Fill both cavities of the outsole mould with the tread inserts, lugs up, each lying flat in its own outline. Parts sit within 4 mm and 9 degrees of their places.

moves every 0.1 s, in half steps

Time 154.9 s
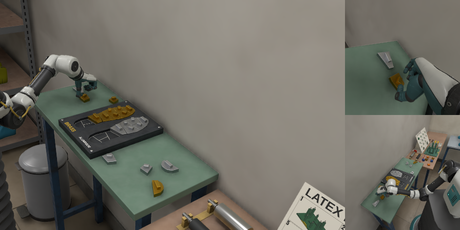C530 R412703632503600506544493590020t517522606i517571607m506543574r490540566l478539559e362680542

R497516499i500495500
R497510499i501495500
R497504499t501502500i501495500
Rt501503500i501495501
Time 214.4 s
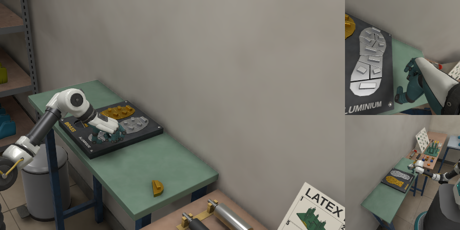C530 R457696526506600502599493513029t516516607i516578608m506543574r490540565l479539559e382684467

R573496430497568499500
R573496430499568498500
R572498431499568498500
R573496430499568498500
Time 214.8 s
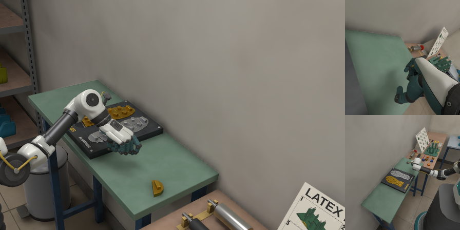C530 R470696513507600499596493473029t516516607i516578608m506543574r490540566l479539559e393679466

R573496430498568501500
R572496431498568501500
R572496431499568498500
R571496434499566498500
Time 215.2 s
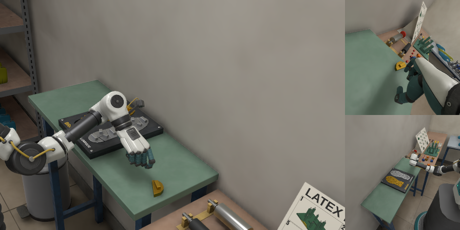C530 R487696497505600495569494428029t516516607i516578608m506543574r490540566l479539559e404671471

R567502438499562498500
R559510445500554500500
R541518459498540501500
R524518473497526499500
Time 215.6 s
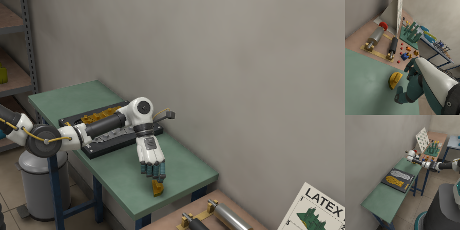C530 R498697487503600494541494409029t516516607i516578608m506543574r490540566l479539559e414660480

R508514486499514498500
R502510495
R497504499
hold
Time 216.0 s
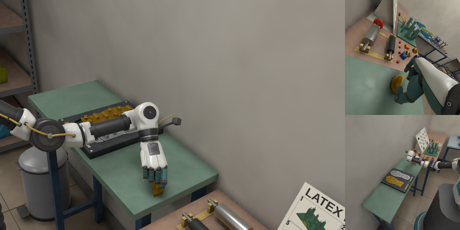C530 R501701485502600494532493406029t516516607i516578608m506543574r490540566l479539559e415658483

R496498500
hold
hold
hold
R496502500t500506499i500496500
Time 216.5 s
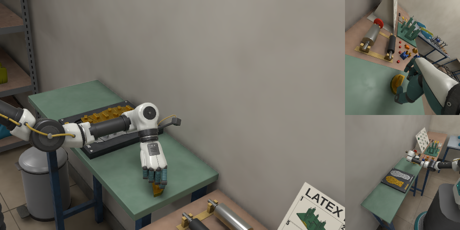C530 R501701485502600494532493406029t516516607i516578608m506543574r490540566l479539559e415658483

R495510503i501496500
R495518503i501495500
R496516502i501495500
R497510499i500495500
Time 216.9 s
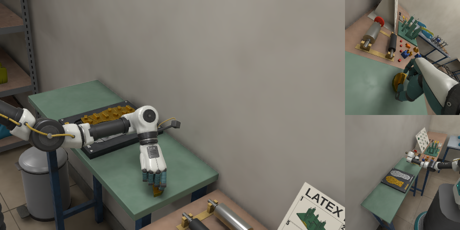C530 R500705485502600493532493406020t516522606i517572608m506543574r490540566l479539559e415659484

R497502499t500501500i500495500
Rt500497500i500499499
Rt500501499i500497498m500500499r500500499
Rt501505498i501494497m500500497r500500497l500500498
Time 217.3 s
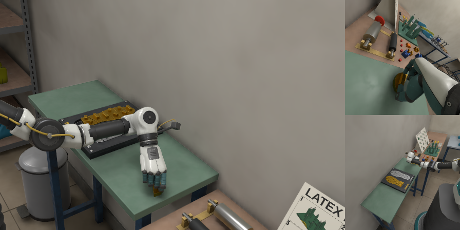C530 R501706485502600494532493406019t516522606i517569607m506543574r490540565l479539559e415659484

Rt501508498i502492497l501500497
Ri501493497m500500497r500500497
Rt501509498i502490497m500500497r500500497l501501497
Ri501490497m500500497r500500497
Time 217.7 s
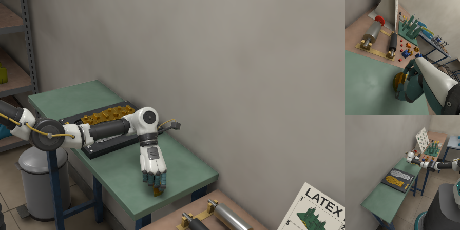C530 R501706485502600494532493406018t517523606i518568607m506543569r490540561l479539555e415659484

R496490497m500500497r500500497l500500498
R495482498m500500497r500501497l500500498
R497466499
R497452499t500509496m500500497r500501498l500501498
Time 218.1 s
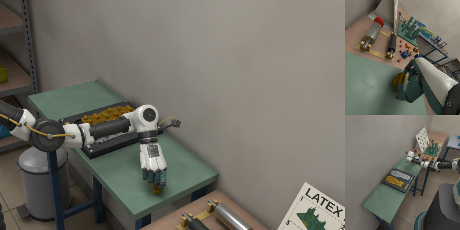C530 R500703485502600494532493406018t517523607i517568608m506543566r490541558l479540553e415659483

R494446501500496500500
R486456508500490500500
R477470520500476500500m500501499r499501499l500501499
R466482530500462500500
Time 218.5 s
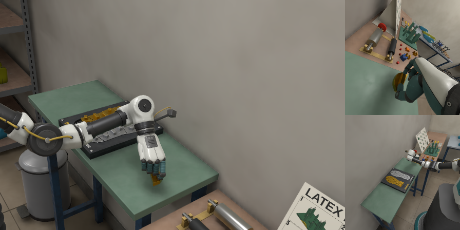C530 R499696487503600494539493408018t517523607i517568608m506544564r490541557l479541552e414660480

R456488540500448500500
R448492547500440500500m500501499r500502499
R444496551500436500500
R444496551500434500500
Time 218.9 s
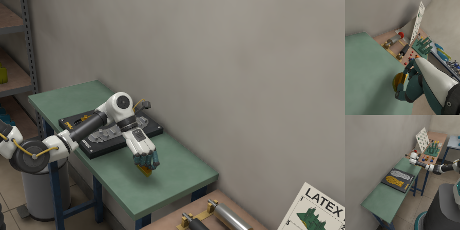C530 R489695497505600495575493434018t517523607i517568608m506545563r490543556l478541551e406669470

R445496553500434500500
R446496555503432501500
R444496556503432501500
R446494555501432502500
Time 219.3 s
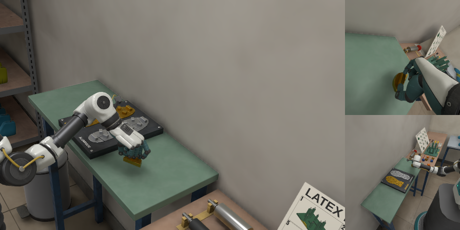C530 R479695507507600498595493469018t517523607i517568608m506545563r490543556l478541551e399675461

R446492555500434500500
R447490557500434500500
R447488557503434501500
R447486557503434501500
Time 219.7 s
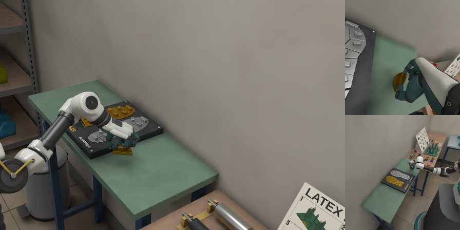C530 R468694519507600501598493520018t517523607i517568608m506545563r490543556l478541551e394676455

R446486555501434502500
R443488559501432502500
R443490559501432502500
R443492559501432502500
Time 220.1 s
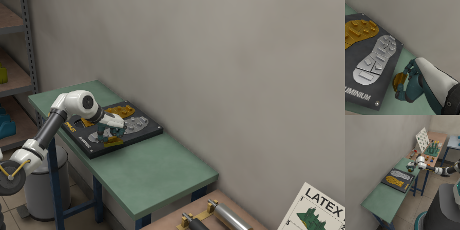C530 R457692530505600504579494561018t517523607i517568608m506545563r490543556l478541551e393676452

R445494558501434502500
R446494559501434502500
R446496559501434502500
R443496559500434500500
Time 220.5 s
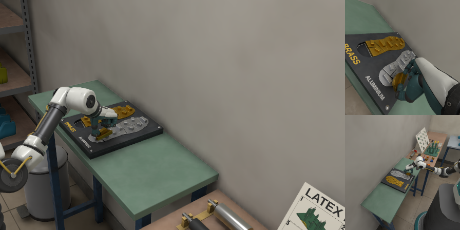C530 R446692542502600505544494590018t517523607i517568608m506545563r490543556l478541551e393677456

R443496559501434502500
R441496560501432502500
R441496560501432502500
R440496558500434500500
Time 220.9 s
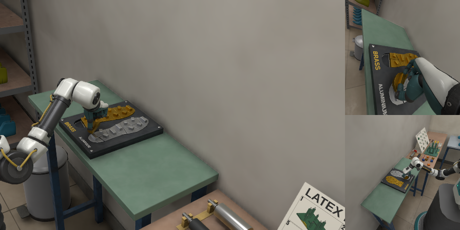C530 R436692552500600506505494600018t517523607i517568608m506545563r490543556l478541551e393679468

R442496557500434500500
R440494558500432500500
R443498554501434502500
R447502549501440502500
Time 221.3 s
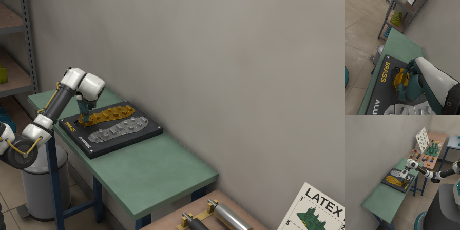C530 R424693564496600505456494590018t517523607i517568608m506545563r490543556l478541551e390678486

R458508539500454500500
R467510527500466500500t499509496l500501500
R480512513500480500500
R489512506
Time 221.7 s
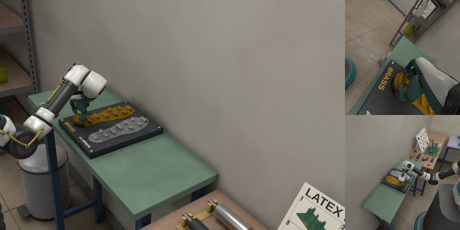C530 R419696569495600504438494578018t516524607i517568608m506545563r490543556l478542551e387677497

R496508502
hold
R497498499
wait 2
R497496499
hold
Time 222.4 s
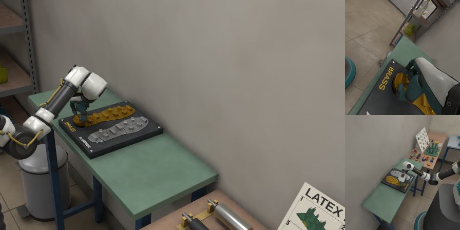C530 R419697569495600504438494579018t516524607i517568608m506545563r490543556l478542551e387677497

hold
R500498500500502509500
R501502502501504515500
R501504502501502513500
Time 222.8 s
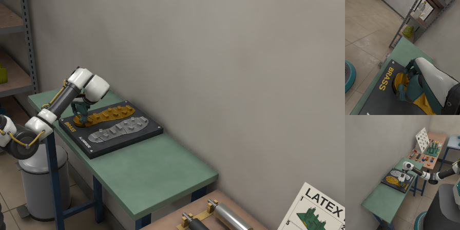C530 R419698569489599505440490579018t516524607i517568608m506545563r490543556l478542551e389676496

R500506500
R502502499
R504500495
R503500496499500494500
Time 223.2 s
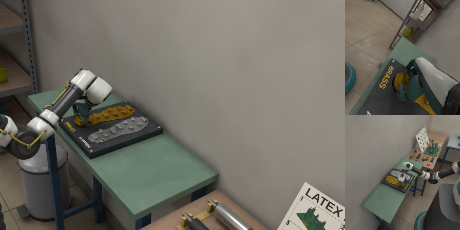C530 R420699569488599504440489579018t516524607i517568608m506545563r490543556l478542551e390676496

R496504497498500488500
R491504500499500485500
R490506499499500489500
R493504499
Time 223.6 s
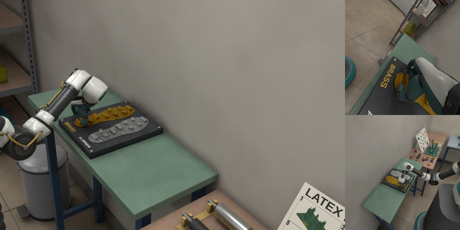C530 R419701569496600503439495579018t516524607i517568608m506545563r490543556l478542551e386677496

R495502498
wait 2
R497498499t500504498i501495498
Rt500500501i500499500
R497494499t500498500i500502500
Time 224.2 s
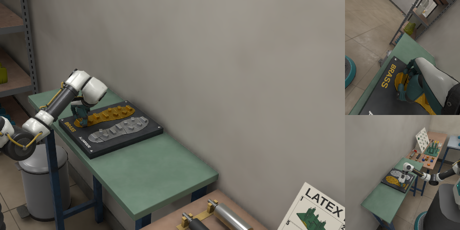C530 R419701569496600503439495579018t516524607i517568608m506545563r490543556l478542551e386678496

R497490499t499495500i499504500
R499484498t499492501i499508500m500499503r500499502l500499501
R500476496t500495499m500499507r500500504l501498505
R498464480502498499500t501499499i500503500m500498507r500499504l500499503
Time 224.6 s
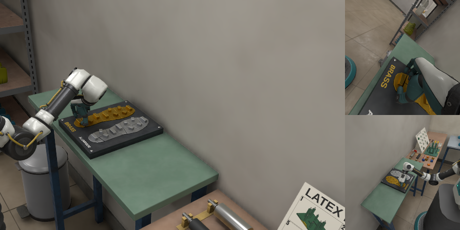C530 R420699568496600503439495579029t515516608i516576608m506544566r490543558l478541553e387677496

R497454461502496499500m500500506r500497504l501498505
R494448430500490500500m500500505r500497504l500499504
R488448408500484500500r500499504l501499504
R478452393500478500500r500501503
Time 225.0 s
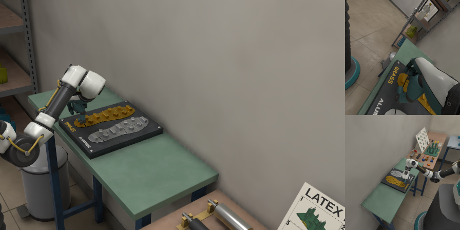C530 R419690557496600504435495576028t516517607i516576608m506543573r490540563l478539558e393677484

R465456394501472502500m500500501r500500502
R454464409501468502500r500500502l500500501
R452472428501468502500
R459484454501474502500
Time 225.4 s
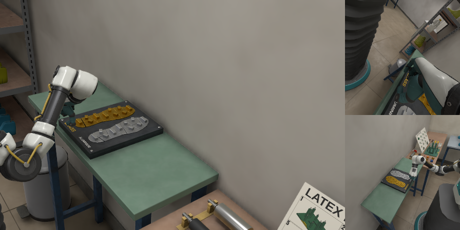C530 R413684540496600504423494563028t516517607i516576608m506543574r490540566l479539560e402672462

R469492473499480503500
R483498489
hold
hold
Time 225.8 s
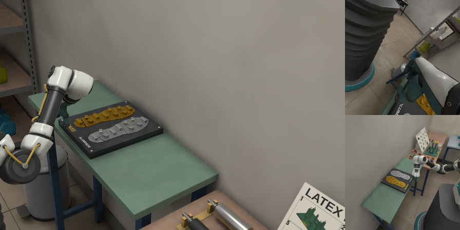C530 R407683534495600503416494554028t516517607i516576608m506543574r490540566l479539560e403671459

hold
hold
hold
R497498504
hold
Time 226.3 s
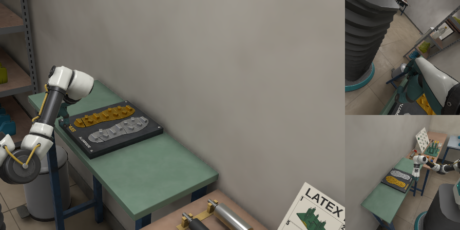C530 R408683535494600503416493554028t516517607i516576608m506543574r490540566l479539560e403671459

hold
hold
hold
hold
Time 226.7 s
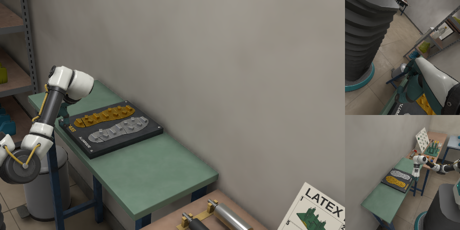C530 R408683535494600503416493554028t516517607i516576608m506543574r490540566l479539560e403671459

hold
hold
hold
hold
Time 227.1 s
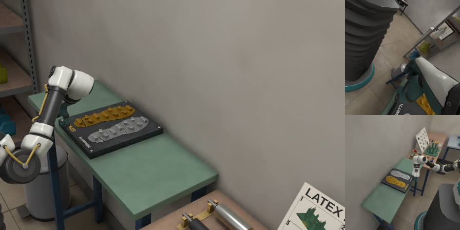C530 R408683535494600503416493554028t516517607i516576608m506543574r490540566l479539560e403671459

done
